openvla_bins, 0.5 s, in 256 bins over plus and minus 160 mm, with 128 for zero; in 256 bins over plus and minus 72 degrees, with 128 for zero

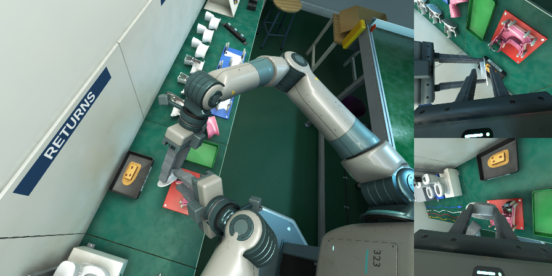R -106 99 544, -39 79 48, 42 -31 85, 53. L -74 117 517, -56 -18 81, 11 95 29, 34. Base. Camera 699, 13 -43 -90

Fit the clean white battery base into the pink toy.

128 128 128 128 128 128 85 118 124 143 128 128 128 67 128 128 128
